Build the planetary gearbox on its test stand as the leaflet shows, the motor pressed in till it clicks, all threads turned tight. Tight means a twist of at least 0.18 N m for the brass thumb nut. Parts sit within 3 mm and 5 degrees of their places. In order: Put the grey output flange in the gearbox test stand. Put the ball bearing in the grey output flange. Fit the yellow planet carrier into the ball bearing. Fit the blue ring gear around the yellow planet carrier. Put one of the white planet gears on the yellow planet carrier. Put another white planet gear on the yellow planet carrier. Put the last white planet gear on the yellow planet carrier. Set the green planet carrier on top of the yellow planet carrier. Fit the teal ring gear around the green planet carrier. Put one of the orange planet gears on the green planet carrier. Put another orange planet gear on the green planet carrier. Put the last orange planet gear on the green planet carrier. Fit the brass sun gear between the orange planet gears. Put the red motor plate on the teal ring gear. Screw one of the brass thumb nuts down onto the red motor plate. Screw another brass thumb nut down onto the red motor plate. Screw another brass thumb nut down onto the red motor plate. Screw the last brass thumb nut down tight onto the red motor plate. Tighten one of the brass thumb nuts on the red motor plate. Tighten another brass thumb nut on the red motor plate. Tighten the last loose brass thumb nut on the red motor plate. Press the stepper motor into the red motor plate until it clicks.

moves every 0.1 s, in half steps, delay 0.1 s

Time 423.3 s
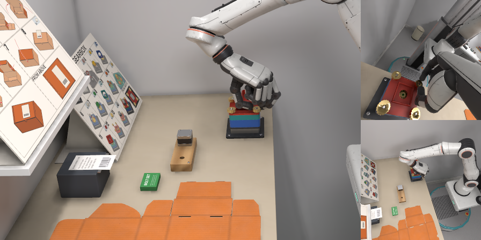C526 R542695657504600498595495470006t520546655i525584657m509563590r486561581l469559573e591592620

R503504508500544500500
R504504512500562500500t504523489i499478487l501500499
R505504514500564500500
R504504509498548501500
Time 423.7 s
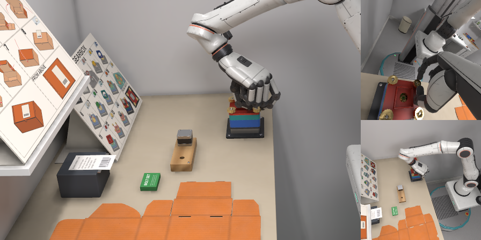C526 R541695656504600498583495445006t520546655i534584658m509564589r486561580l468560573e590593623

R502502503500522503500
R504502505500506503500
hold
Rt510520490
